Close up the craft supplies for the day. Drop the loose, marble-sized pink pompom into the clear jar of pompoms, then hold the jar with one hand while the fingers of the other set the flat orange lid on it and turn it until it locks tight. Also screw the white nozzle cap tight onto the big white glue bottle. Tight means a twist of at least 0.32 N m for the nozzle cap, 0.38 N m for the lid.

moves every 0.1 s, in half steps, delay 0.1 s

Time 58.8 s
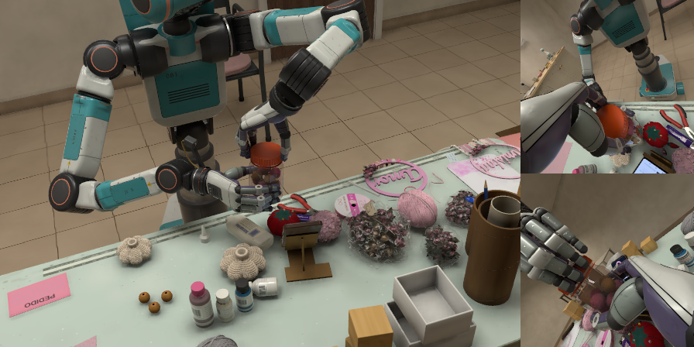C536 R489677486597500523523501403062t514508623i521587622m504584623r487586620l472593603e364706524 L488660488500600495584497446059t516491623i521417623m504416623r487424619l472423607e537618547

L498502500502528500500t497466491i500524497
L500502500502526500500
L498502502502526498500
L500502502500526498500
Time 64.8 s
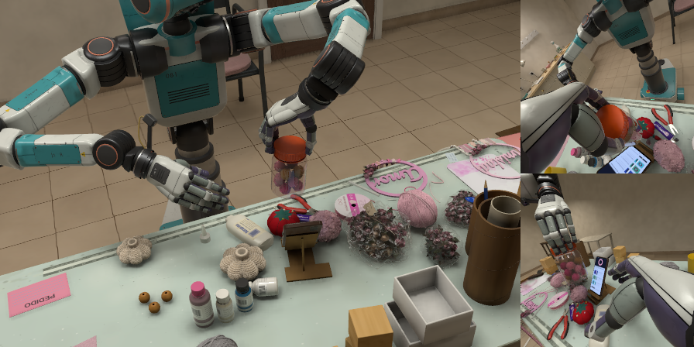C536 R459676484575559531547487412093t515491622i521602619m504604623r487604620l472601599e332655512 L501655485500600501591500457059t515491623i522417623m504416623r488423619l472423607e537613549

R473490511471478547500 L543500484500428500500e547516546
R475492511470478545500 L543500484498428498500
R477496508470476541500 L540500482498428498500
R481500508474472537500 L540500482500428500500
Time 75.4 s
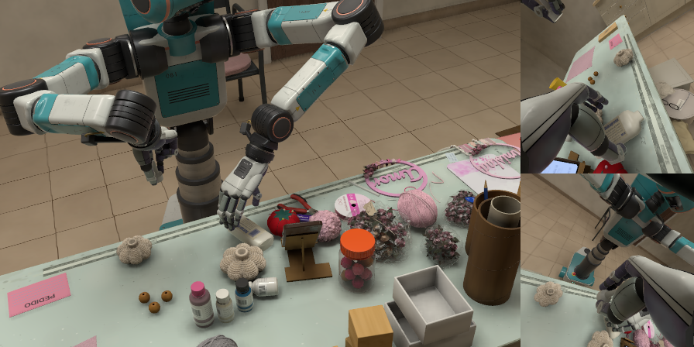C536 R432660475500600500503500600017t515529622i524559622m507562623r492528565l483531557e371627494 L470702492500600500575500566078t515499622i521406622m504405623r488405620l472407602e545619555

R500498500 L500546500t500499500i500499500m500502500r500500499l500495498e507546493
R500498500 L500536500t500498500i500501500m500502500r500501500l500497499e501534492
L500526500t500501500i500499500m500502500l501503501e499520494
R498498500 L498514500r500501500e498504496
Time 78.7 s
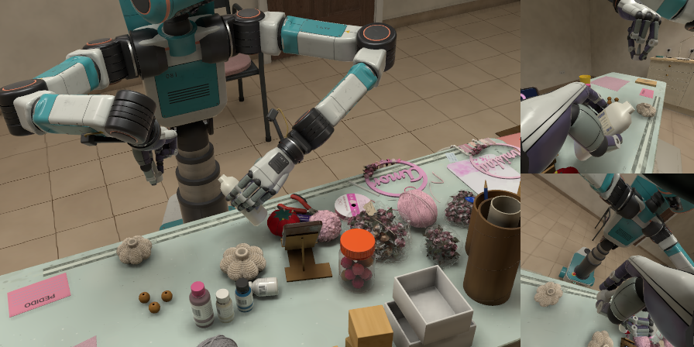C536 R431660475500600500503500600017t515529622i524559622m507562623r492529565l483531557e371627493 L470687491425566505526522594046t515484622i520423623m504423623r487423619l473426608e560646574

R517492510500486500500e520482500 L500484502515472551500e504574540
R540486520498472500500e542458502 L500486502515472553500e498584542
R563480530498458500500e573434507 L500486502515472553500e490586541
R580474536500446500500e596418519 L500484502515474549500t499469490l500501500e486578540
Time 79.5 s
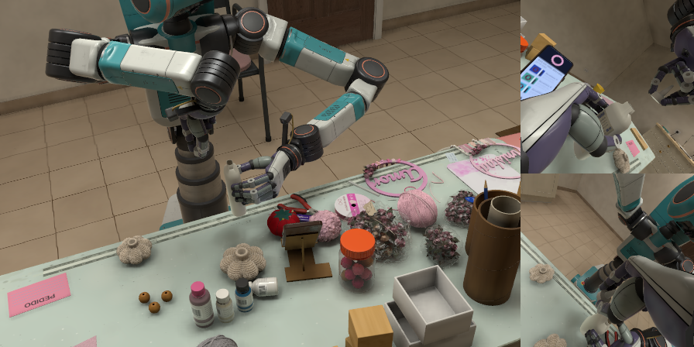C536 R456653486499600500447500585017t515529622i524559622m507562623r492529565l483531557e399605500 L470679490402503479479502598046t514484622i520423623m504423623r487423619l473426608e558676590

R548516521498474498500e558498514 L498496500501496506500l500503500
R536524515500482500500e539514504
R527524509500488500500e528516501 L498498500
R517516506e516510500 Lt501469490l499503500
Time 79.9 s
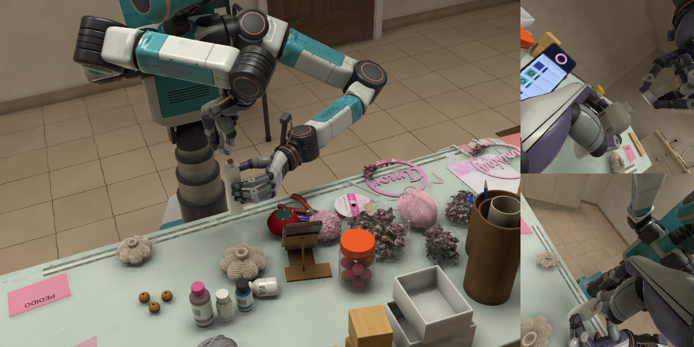C536 R466656490500600500432500573017t515529622i524559622m507562623r492529565l483531557e413602504 L470679490403500476476500597046t514484622i520423623m504423623r487423619l473427608e557679592

R506506503t502518494i499494498m499487494r500500498e506502501
hold
hold
hold
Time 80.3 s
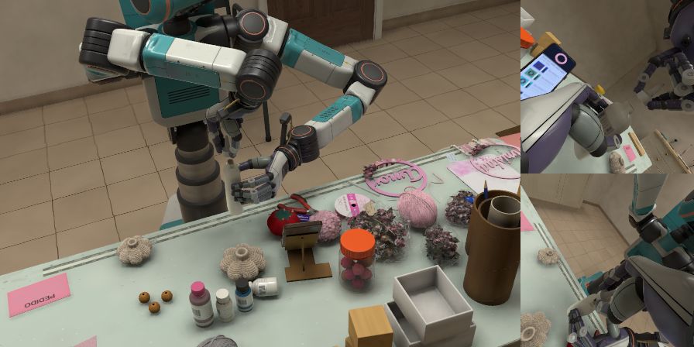C536 R468658490500600500431500573017t516529622i524559622m507562623r492529564l483531557e415603505 L470679490403500476476500597046t515485622i520423623m504423623r487423619l472427607e557679591

hold
hold
hold
R498500498500500500500
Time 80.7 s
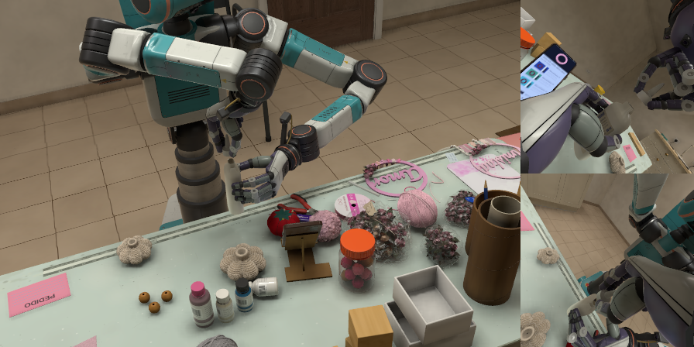C536 R468658491500600500431500573017t516529622i524559622m507562623r492529564l483531557e415603505 L470679490403500476476500597046t515485622i520423623m504423623r487423619l472427607e557679592

R498500496 L496500496
R498500496
Rt500518494i499494499
hold
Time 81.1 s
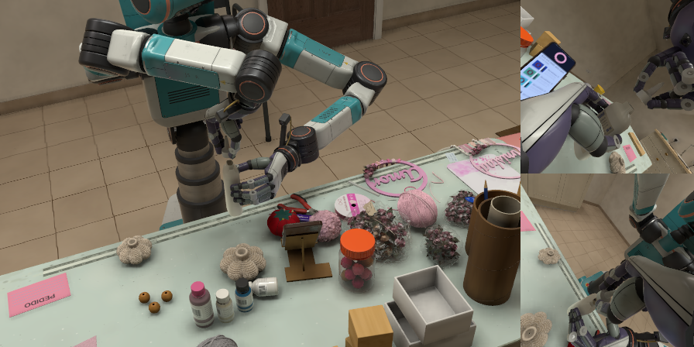C536 R467658490500600500431500573017t516529622i524559622m507562623r492529564l483531557e415603504 L469679490403500476476500597046t515485622i520423623m504423623r487423619l472427607e556679591

hold
hold
R502502502
R502506502502500502500
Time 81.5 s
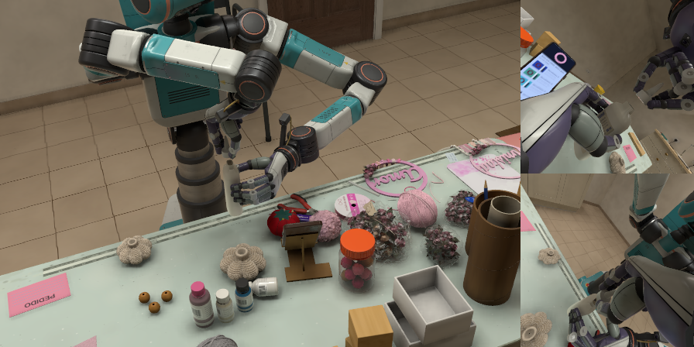C536 R467658490500600500431500573017t516529622i524559622m507562623r492529564l483531557e415603504 L469679490403500476476500597046t515485622i520423623m504423623r487423619l472427607e556679591

R502510500502500504500 L500498500t500469490i501521496l501502500
R502510500
R500510500
R500510502
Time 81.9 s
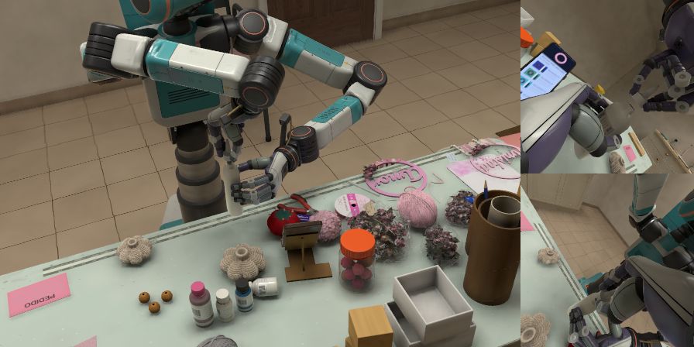C536 R468660490498600501431498573017t516529622i524559622m507562623r492529564l483531557e416605504 L469679490403500476476500597046t514485622i521424623m504423623r487423619l473427607e556679591

R500510502
R500510502
R498508500
R500498500
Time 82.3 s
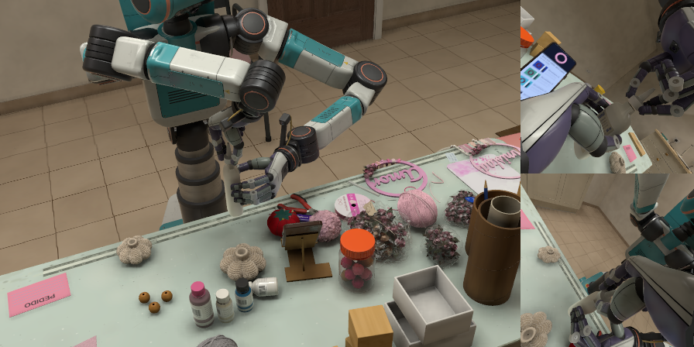C536 R468662490498600501431498573017t516529622i524559622m507562623r492529564l483531557e416606503 L469679490403500476476500597046t514485622i521424623m504423623r487423619l473427607e556679591

hold
L500498502
R498500502
L498498502
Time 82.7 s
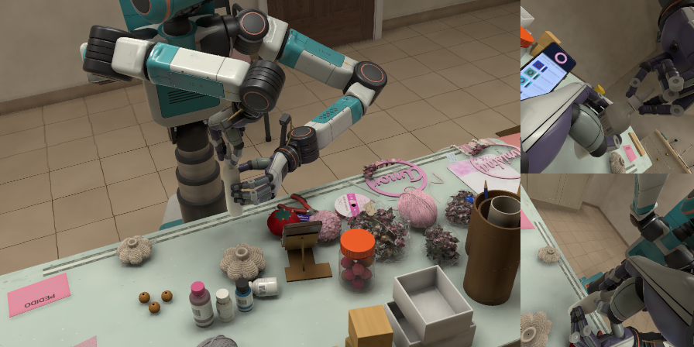C536 R468662490498600501431498573017t516529622i524559622m507562623r492529564l483531557e416606503 L469679490403500476476500597046t514485622i521424623m504423623r487423619l473427607e556679591

hold
R500500500
R500500500500514500500
R500500502500538500500
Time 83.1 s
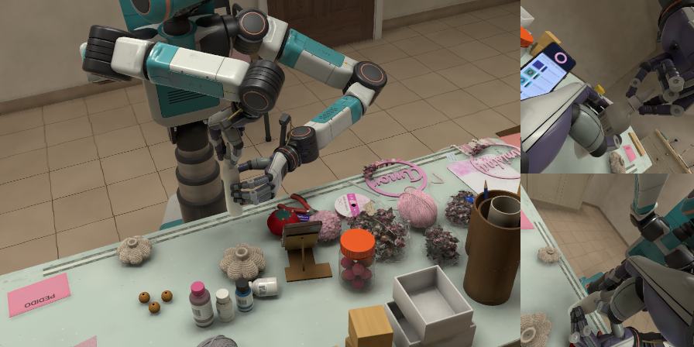C536 R468662490498600501432498573017t516529622i524559622m507562623r492529564l483531557e416607503 L469679490403500476476500597046t514485622i521424623m504423623r487423619l473427607e556679591

R498502502498560500500
R498500502498576500500
R498500502498586500500
R498500502500590500500
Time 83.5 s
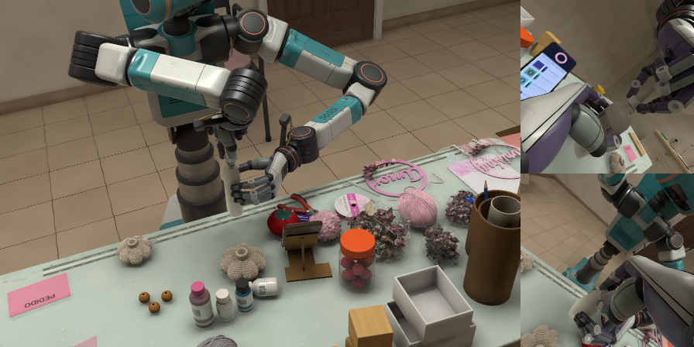C536 R468662490498600500474499597017t515529622i524559622m507562623r492529564l483531557e409607501 L469679490403500476476500597046t514485622i521424623m504423623r487423619l473427607e556679591

R500500502500592500500 Lt502468490l499503500
R500500502498592500500
R500500502498592500500
R500500500498592500500
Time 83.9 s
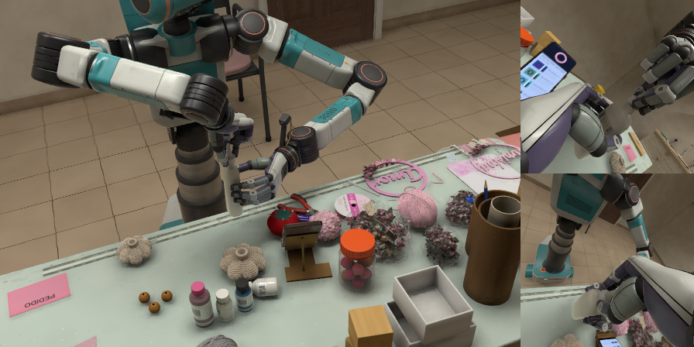C536 R468663490497600501542501591017t515529622i524559622m507562623r492529564l483531557e392606499 L469679490403500476476500597046t515485622i521424623m504423623r487423619l472427607e556679591

R502502500498592500500
R502502500498592498500
R500500500498592498500
R500500500498592500500
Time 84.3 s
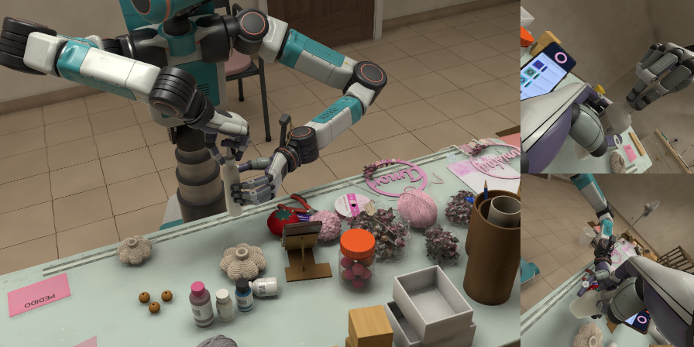C536 R469663490498600501591501542017t515529622i524559622m507562623r492529564l483531557e376599503 L469679490403500476476500597046t515485622i521424623m504423623r487423619l472427607e556679591

R502500502498590500500
R502500502498590500500 Ll501502500
R498500500492584503500
R491502495475558511500
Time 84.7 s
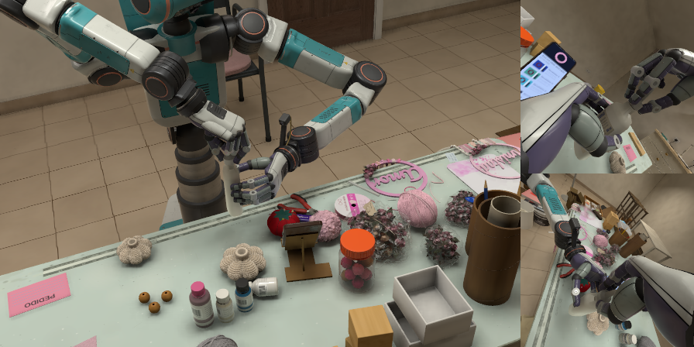C536 R469663491498600501597502476017t515529622i524559622m507562623r492529564l483531557e377580518 L469679490403500476476500597046t515485622i521424623m504423623r487423619l473427607e556679591

R487504491468544519500
R489502495485566512500
R500498498505610491500
R512498501514642475500
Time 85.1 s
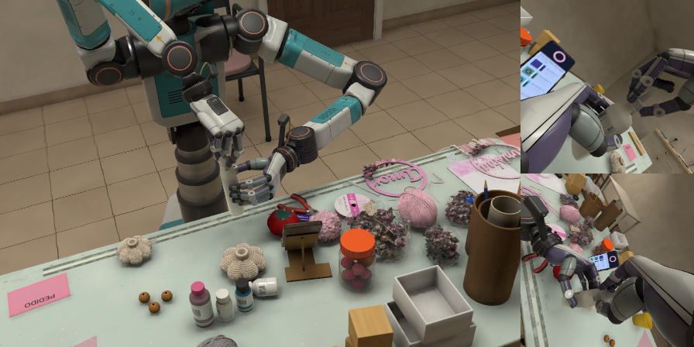C536 R467663489488599492575504434017t516529622i524559622m507562623r492529564l483531557e394566537 L468679489403500477477500597046t515485622i522424623m504424623r487423619l473427607e556679590

R510500499506628477500
R506502501499586492500 L504498502
R502502502498552498500
R500500500500526500500
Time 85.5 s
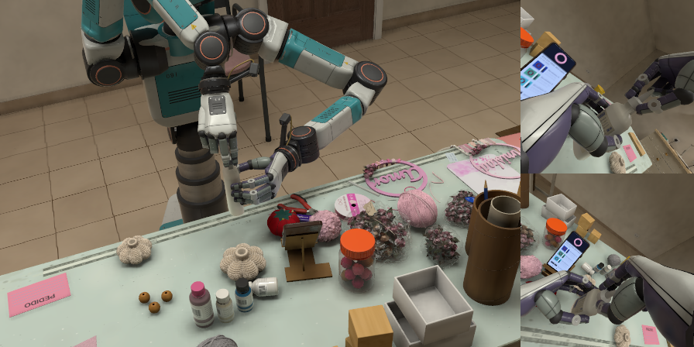C536 R469663489498600501504501400017t515529622i524559622m507562623r492529564l483531557e413564550 L469679490403500476476500597046t514485622i522424623m504424623r487423619l473427607e556679591

hold
hold
hold
R500500502498510500500t502523492i498493498m499485493e494504479
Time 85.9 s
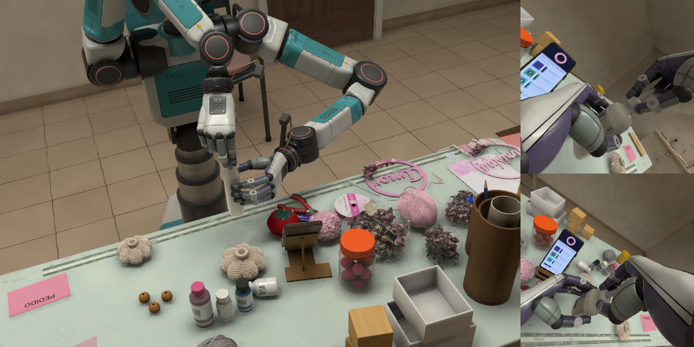C536 R469663489498600501497501400017t515529622i524559622m507562623r492529564l483531557e416565551 L469679490403500476476500597046t515485622i522424623m504424623r487423619l473427607e556679591

R500500502498522500500t505535483i497486495m498479488r500501499l501500502e495510470
R500502500500534500500t506541478i496482494m498475486l501500501e503514470
R500502500500542500500t506542477i496481493m497474485e509518465
R500500500500550500500i496482493r499500498e510522457
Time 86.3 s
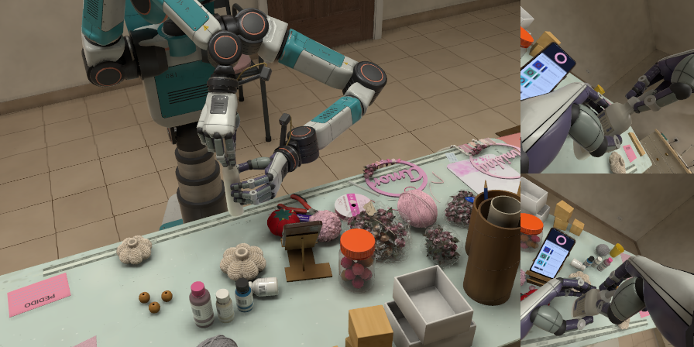C536 R469663489499600501478501403015t515530622i523558622m507562623r492529565l483531557e415566546 L469679490403500476476500597046t514485622i522424623m504424623r487423619l473427607e556679591

R498500500498554500500e511530449
R498500502498556502500e513534448
R498500502500554502500e513534452
R500502500500548500500e512534455
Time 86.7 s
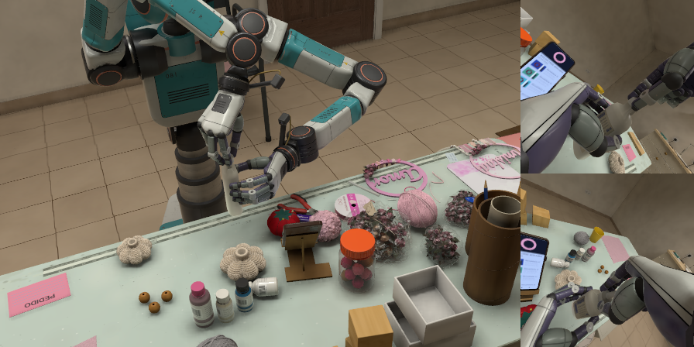C536 R468663489498600501441500419015t511530622i522557622m506562623r492529564l483531557e417572536 L469679490403500477477500597046t514485622i522424623m504424623r487423619l473427607e556679591

R498500500500544500500t512542476m498473484e508534455 L502500500
R498500502500536500500e504532461
R498500502500530500500t517542477m498472484e503526470 Lt504467490i498519497r501504500l499503501
R498500502500524500500e504520478
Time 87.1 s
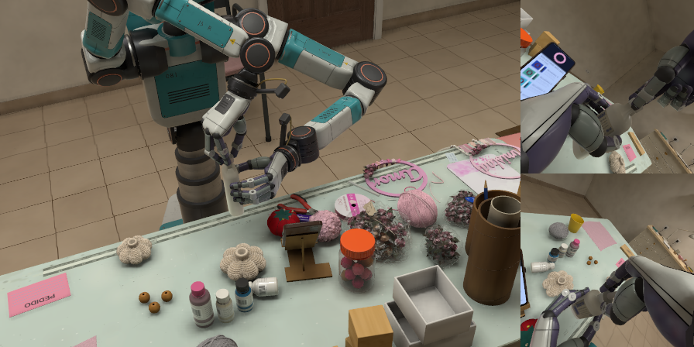C536 R468663489499600501420499440014t506530621i522556621m506563623r492529564l483531557e419579526 L469679490403500477477500597046t513485622i522425623m504424623r487423619l473426607e556679591

R498498502500518500500t519542476i499485494m498471483e502516482 Ll499505500
R496500502500514500500 Lr500505499l499501500
R498500502500512500500e499512486
Rt520542475i497489496m498470483 Ll500503500
